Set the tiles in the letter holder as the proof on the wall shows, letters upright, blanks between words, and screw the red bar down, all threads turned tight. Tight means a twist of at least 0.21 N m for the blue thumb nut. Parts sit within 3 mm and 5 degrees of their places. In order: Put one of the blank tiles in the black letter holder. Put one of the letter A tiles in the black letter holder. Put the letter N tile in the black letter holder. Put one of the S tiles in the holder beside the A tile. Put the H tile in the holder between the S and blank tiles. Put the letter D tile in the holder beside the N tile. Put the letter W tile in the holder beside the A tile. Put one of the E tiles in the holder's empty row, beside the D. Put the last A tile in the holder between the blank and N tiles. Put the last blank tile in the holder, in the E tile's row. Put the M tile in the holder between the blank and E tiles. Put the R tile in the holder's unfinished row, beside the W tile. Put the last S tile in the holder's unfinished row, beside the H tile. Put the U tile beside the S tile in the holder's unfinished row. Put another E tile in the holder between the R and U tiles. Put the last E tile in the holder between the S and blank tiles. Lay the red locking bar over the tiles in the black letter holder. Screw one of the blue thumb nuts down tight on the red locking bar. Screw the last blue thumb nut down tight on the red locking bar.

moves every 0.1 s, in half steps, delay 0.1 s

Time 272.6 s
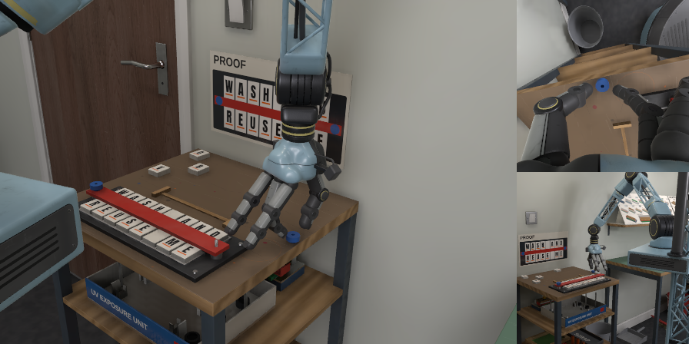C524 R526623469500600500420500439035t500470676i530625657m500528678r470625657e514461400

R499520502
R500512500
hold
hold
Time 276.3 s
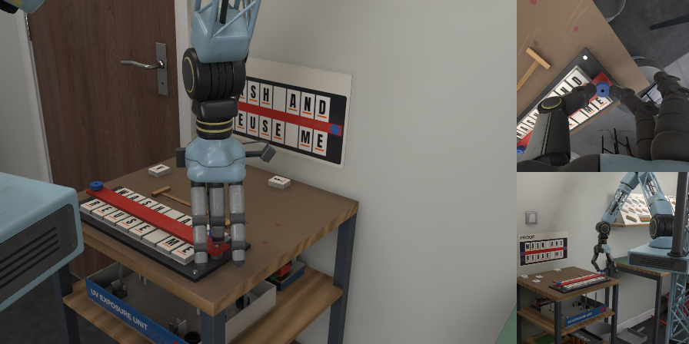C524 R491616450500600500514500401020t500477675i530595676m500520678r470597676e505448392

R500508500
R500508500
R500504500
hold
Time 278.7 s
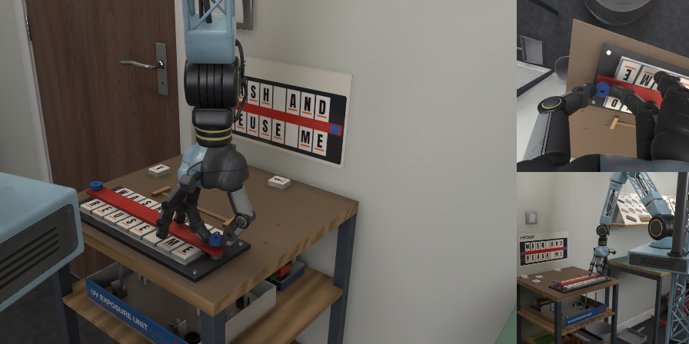C524 R490619450500600500420500561020t500477675i530595676m500520678r470597676e479439415

R500502500500618500500
R500502500500618500500
R500500500500616500500
R500500500500616500500
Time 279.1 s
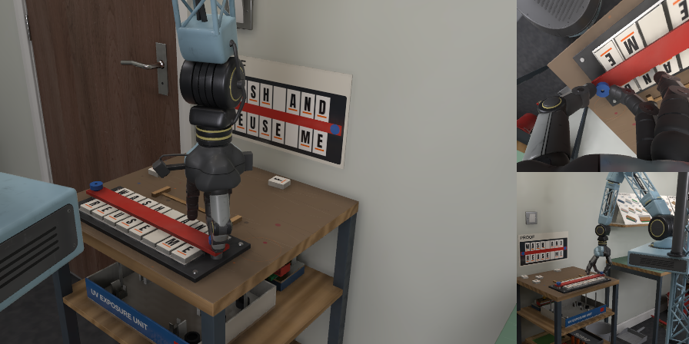C524 R490619450500600500496500600020t500477675i530595676m500520678r470597676e473439421

R500500500500616500500
R500500500500616500500
R500500500500616500500
R500500500501616498500
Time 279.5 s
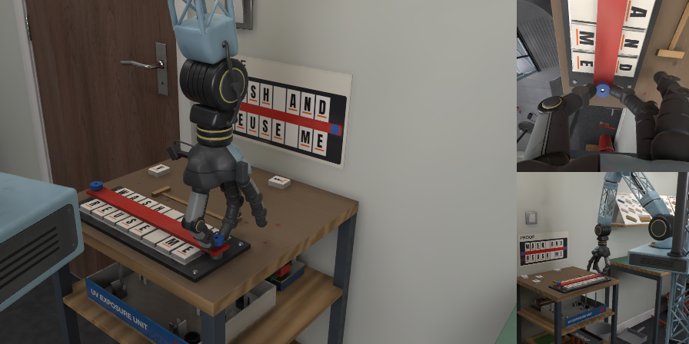C524 R490619450500600500574500567020t500477675i530595676m500520678r470597676e466439426

R500500500501616498500
R501500498500616500500
R501500498500616500500
R500500500500616500500
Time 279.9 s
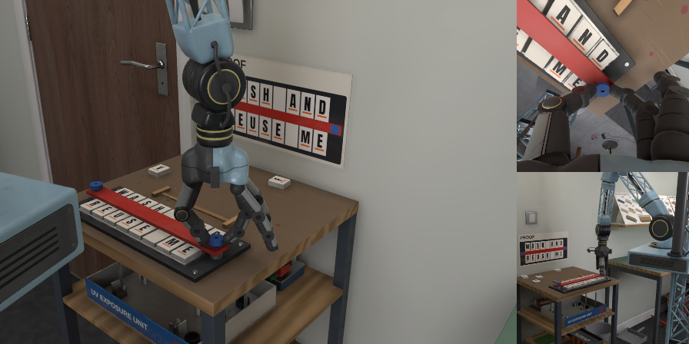C524 R490620450500600500599500486020t500477675i530595676m500520678r470597676e459440431

R500500500500616500500
R501500498500616500500
R499500497501614498500
R498500499501610498500
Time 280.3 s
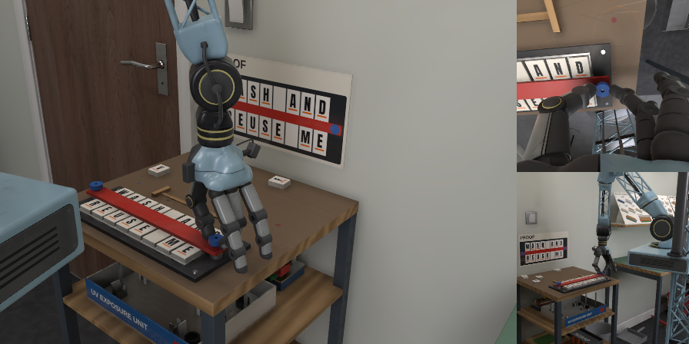C524 R491620450500600500554500416020t500477675i530595676m500520678r470597676e449442438

R500500500500606500500
R500500500500602500500
R498500499500600500500
R498500499500596500500
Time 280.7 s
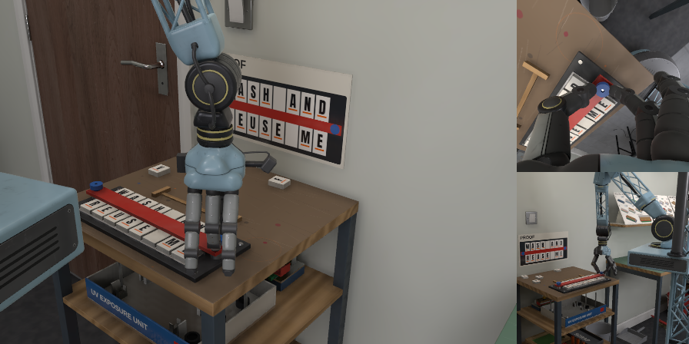C524 R491620450500600500479500402020t500477675i530595676m500520678r470597676e440445445

R498500499500592500500
R498500499500590500500
R498500499500590500500
R498500499500590500500
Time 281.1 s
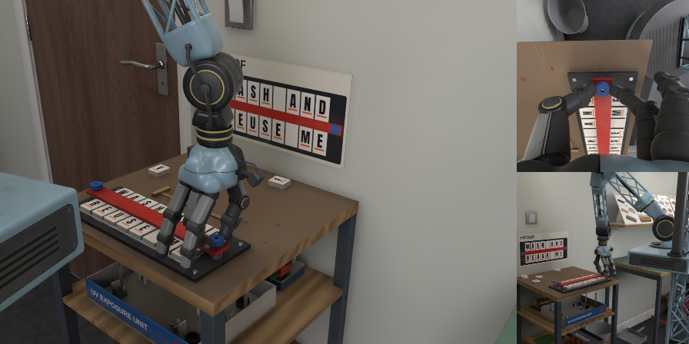C524 R490620450500600500422500438020t500477676i530595676m500520678r470597676e431449450

R500498500500586500500
R500500500500572500500
R500500500500550500500
R500498500500526500500
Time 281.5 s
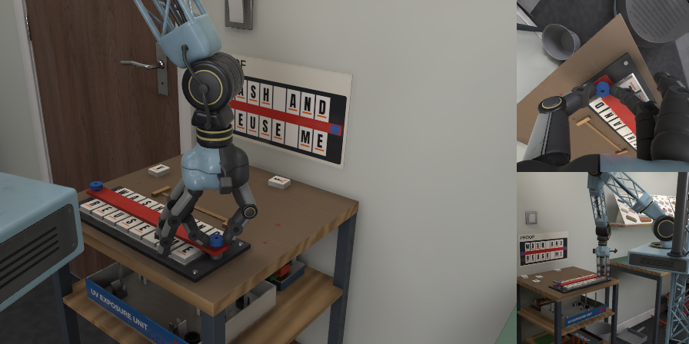C524 R490620450500600500401500486020t500477676i530595676m500520678r470597676e426453454

R500500500500510500500
hold
hold
R500496500t500508497m500488496
R500494500500494500500t500502499m500496499
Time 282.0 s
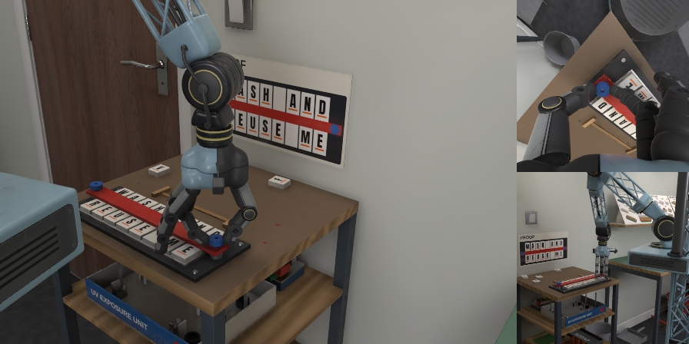C524 R490620450500600500400500490020t500477676i530595676m500520678r470597676e426453454

R500494500500476500500t500499500m500500499
R500494500500454500500m500500499
R500494500500432500500m500500499e517484485
R500496500500418500500t500499500m500501500
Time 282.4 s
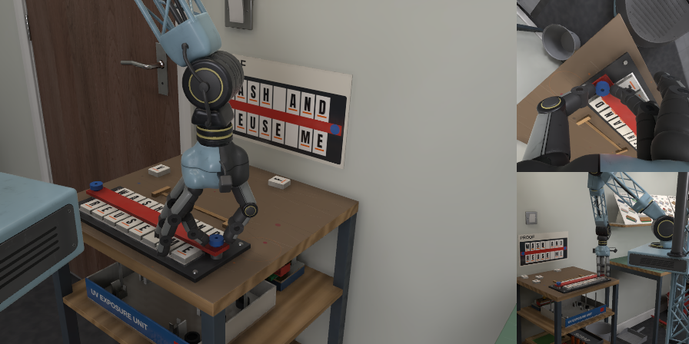C524 R490619450500600500406500467025t500475676i530595676m500523678r470597676e428450451

R500500500500412500500t500497500m500502500
R503500499500410500500t500494500i500511494m500505500r500510494
R503500499500408500500t500496500i500517491r500516490
R500500500500406500500i500522487r500520487
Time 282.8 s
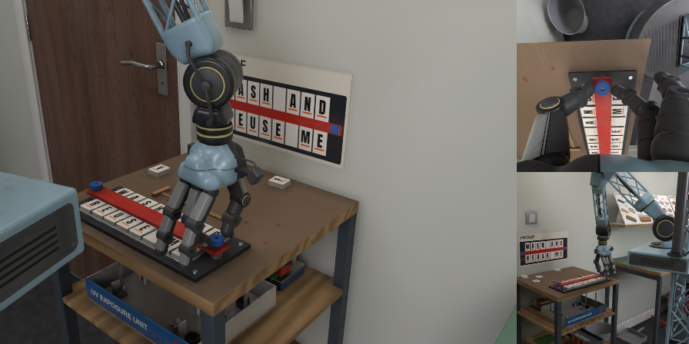C524 R491619450500600500446500416031t500471676i530600673m500526678r470602673e436446446

R500500500500404500500i500517489r500516489
R500498500500402500500i500512491r500511491
R500498500500398500500i500507494r500506495
R500500500500394500500
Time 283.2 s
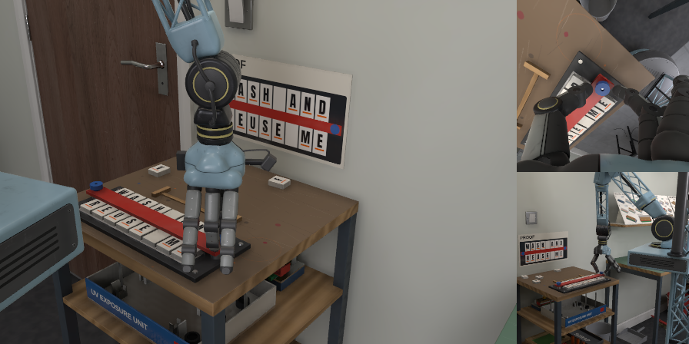C524 R491618450500600500516500401034t500470676i530621660m500528678r470622660e445442440

R500500500500390500500i500502498r500502498
R500500500500388500500
R498500499500386500500i500501499r500501499
R500498500499386502500r500504496
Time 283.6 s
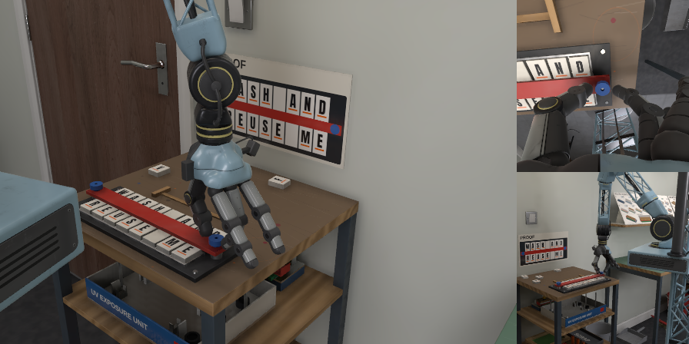C524 R490619450500600500583500445034t500470676i530624657m500528678r470622660e454439433

R500498500499386502500r500504496
R500500500500384500500
R500500500500384500500
R500500500499386502500r500504496
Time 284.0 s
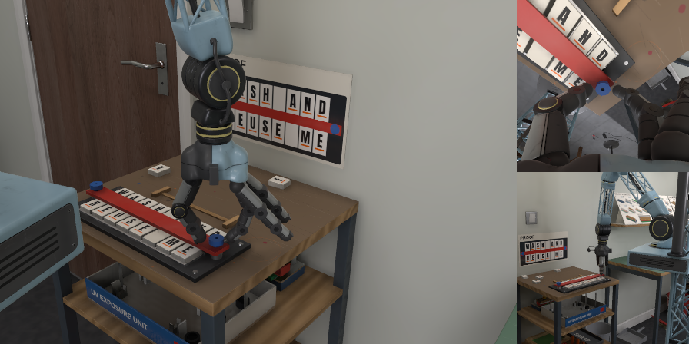C524 R490618450501600500596499528034t500470676i530624657m500528678r470622660e462438427

R498500499499386502500
R498500499500386500500
R500500500500386500500
R500500500500386500500
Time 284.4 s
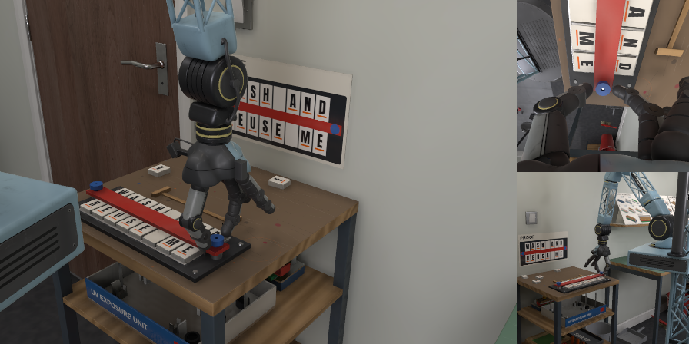C524 R490618450500600500541500591034t500470676i530625657m500528678r470622660e469438422

R501500498500386500500
R501500498500386500500
R500500500497386501500
R500500500497386501500
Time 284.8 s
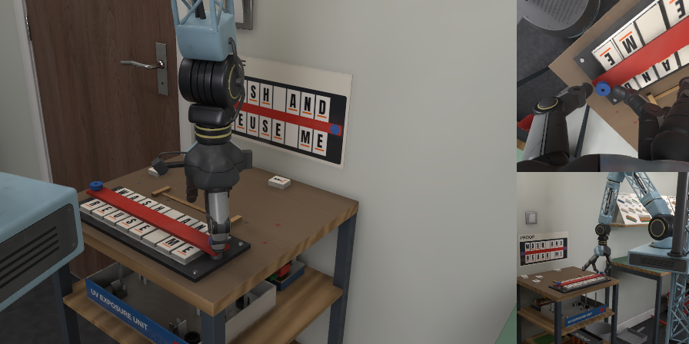C524 R490618450500600500467500594034t500470676i530625657m500528678r470622660e474438418

R500500500500386500500
R501500498500386500500
R501500498500386500500
R500500500499386502500
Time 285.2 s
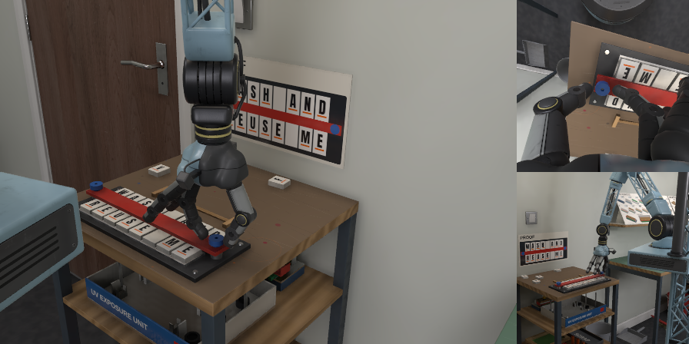C524 R490618450500600500403500526034t500470676i530625657m500528678r470622660e484440411

R500500500499388502500
R502500501500392500500
R500500500500396500500
R500500500500400500500
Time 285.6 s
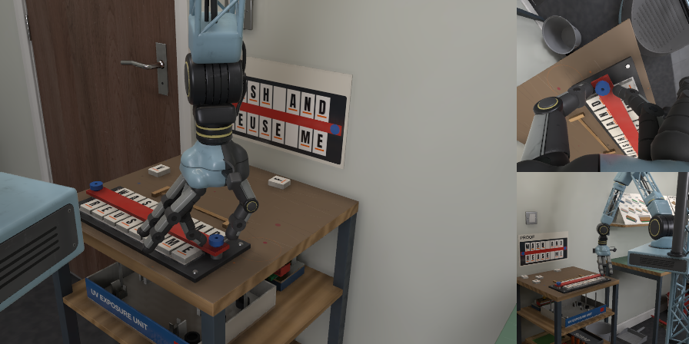C524 R490618450500600500416500446034t500470676i530625657m500528678r470622660e494443403

R502500501500404500500
R500500500499406502500
R500502500499410502500
R500506500500416500500
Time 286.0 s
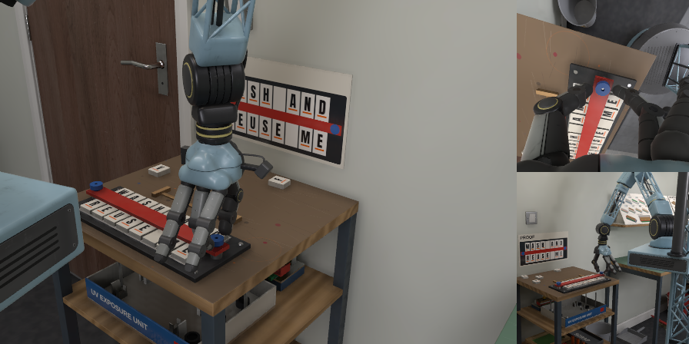C524 R490618450500600500472500404034t500470676i530625657m500528678r470622660e503447396

R500506500500432500500
R498504499500458500500
R501500498500482500500
R500500500500494500500
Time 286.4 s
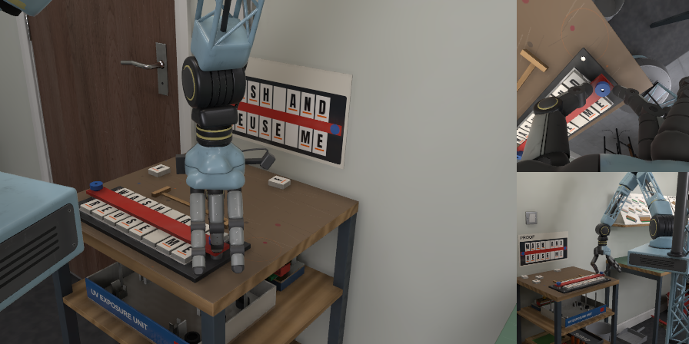C524 R490619450500600500515500401034t500470676i530625657m500528678r470622660e507450394

R499500502
hold
hold
R500498500t500503500m500498500r500503497
Rt500505500m500496500
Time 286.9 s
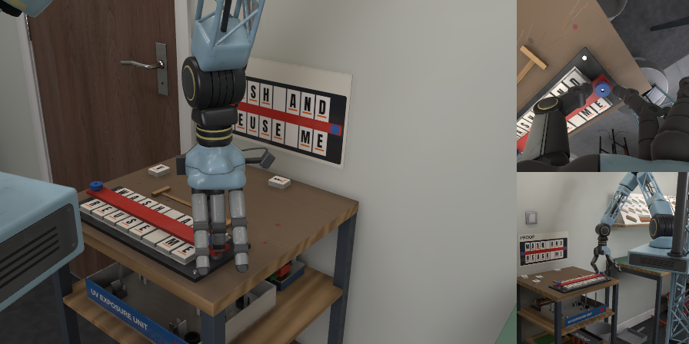C524 R490619450500600500516500401034t500470676i530625657m500528678r470622660e507450394

Rt500505500
R500502500500504500500t500505500m500496500
R500502500500516500500t500505500m500496500
R498500499500532500500t500501500m500496500
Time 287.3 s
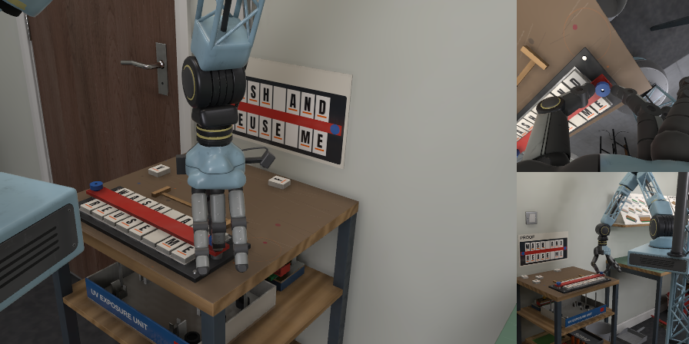C524 R490619450500600500513500401025t500475676i530625657m500523678r470621661e506450394

R498498499500556500500t500501500m500499500
R501500498500576500500t500505498i500498502m500494498r500503498
R500500500500588500500t500510496i500494505m500488495r500499501
R501500498501592498500t500513496i500493506m500483494r500494505
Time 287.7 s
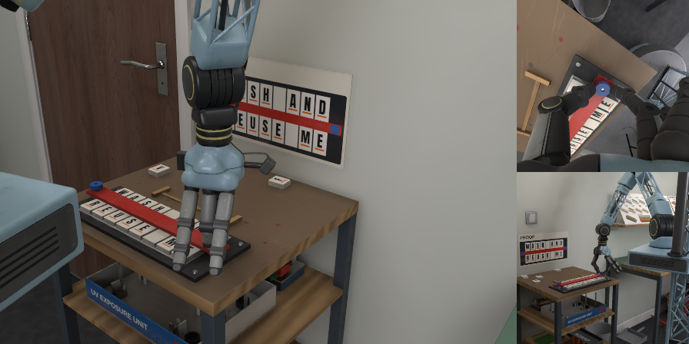C524 R490619450500600500468500405022t500476676i530624658m500521678r470622660e501446399

R501498498501596498500t500512496i500492506m500484494r500492506
R499498497500598500500i500492506r500491507
R501498498500602500500i500492506r500493505
R498498499500606500500i500492505r500492505
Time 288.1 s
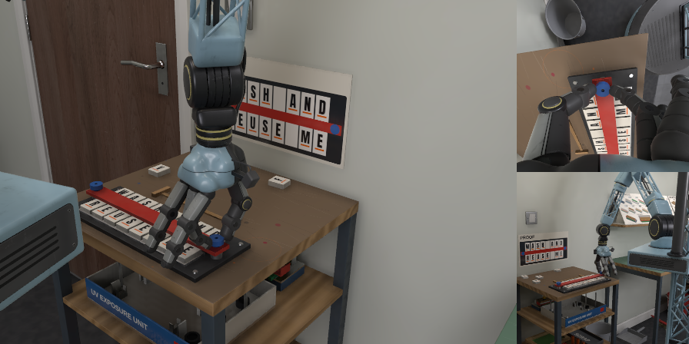C524 R490619450500600500419500442021t500477676i530615664m500521677r470614666e494443404

R498498499500610500500i500492505r500495503
R499498497500614500500i500492505r500495503
R498498499500616500500i500492505r500494503
R498498499500616500500i500492504
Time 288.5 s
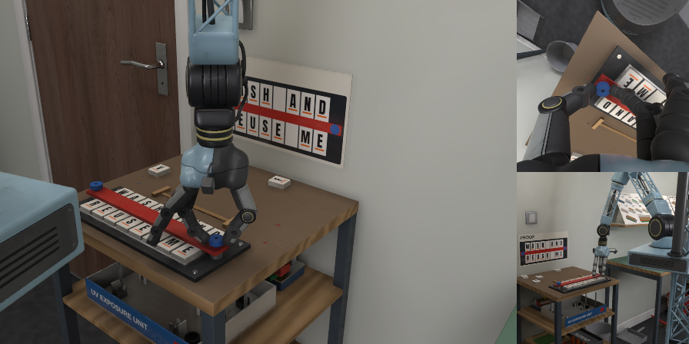C524 R490619450500600500405500530021t500477676i530604672m500521677r470606671e483440413

R498498499500618500500i500493503r500496502
R498500499500618500500i500494502r500495502
R498500499500616500500
R498498499500616500500r500496502
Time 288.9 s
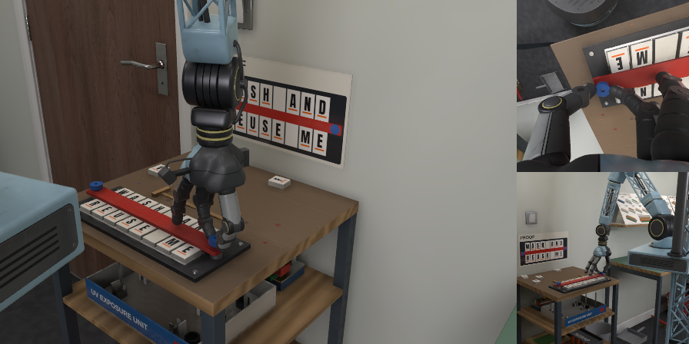C524 R490620450500600500462499593021t500477676i530595676m500521677r470598675e475439419

R500498500500618500500i500500501r500497501
R500498500500618500500
R500498500500616500500
R500498500500616500500
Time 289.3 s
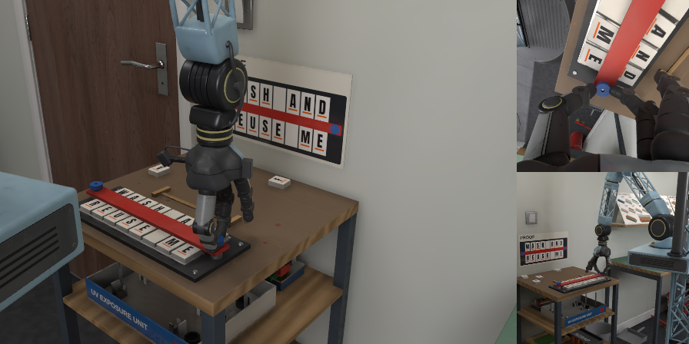C524 R490620450500600500547500588021t500477676i530595676m500521677r470595676e468439424

R500498500500616500500
R500498500500616500500
R500498500500616500500
R500498500500616500500
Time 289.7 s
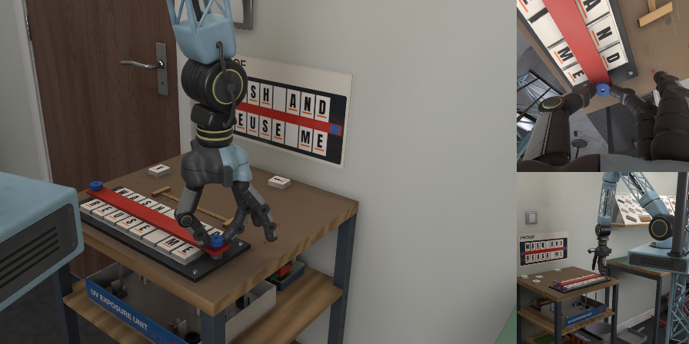C524 R490620450500600500598500520021t500477676i530595677m500521677r470594676e461439429

R500498500500616500500
R500498500501616498500
R500498500500616500500
R500498500500614500500
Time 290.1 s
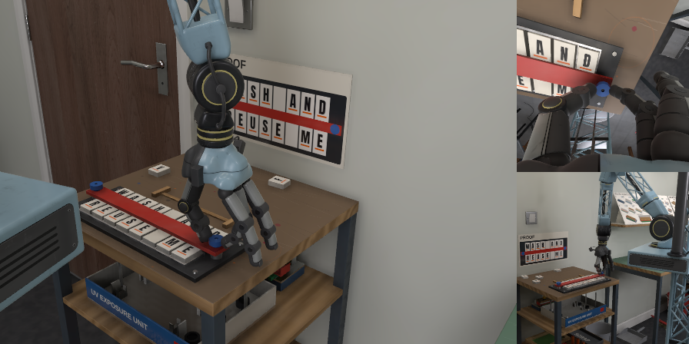C524 R490620450500600500578500438021t500477676i530595677m500521677r470595676e453441436

R501498498500612500500
R501498498498606499500
R501498498498602499500
R500498500500600500500
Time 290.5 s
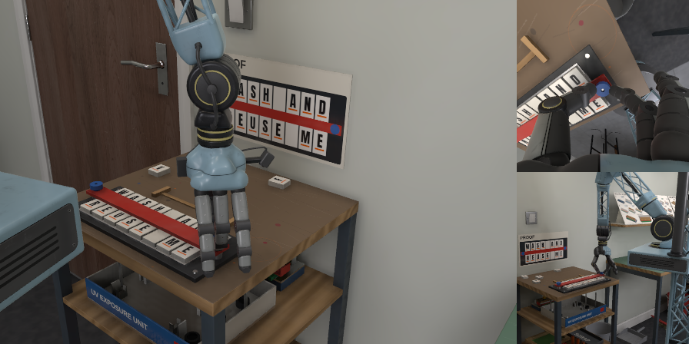C524 R491620450499600500508500400021t500477676i530595677m500521677r470595676e442444443

R501498498501596498500
R501498498500592500500
R498498499500592500500
R498498499500590500500
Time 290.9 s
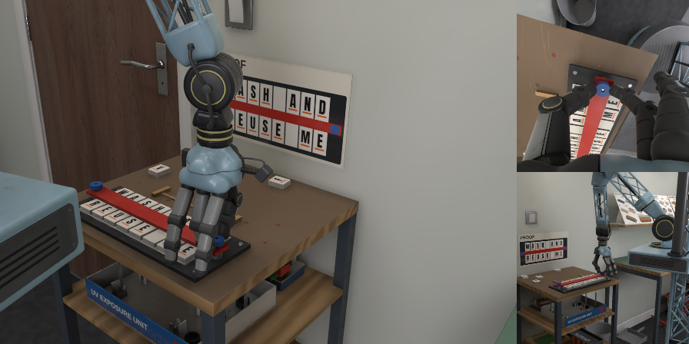C524 R491620450500600500441500420021t500477676i530595677m500521677r470595676e434448449

R499498497498588499500
R501498498498586499500
R498498499500572500500
R499498497500550500500
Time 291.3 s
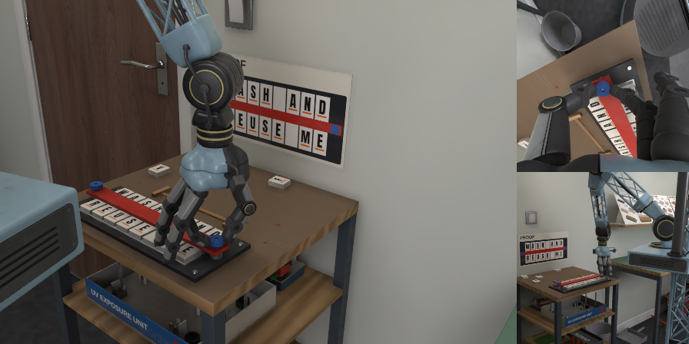C524 R491620450500600500404500472021t500477676i530595677m500521677r470595676e427452453

R499498497500526500500
R498498499500510500500
hold
hold
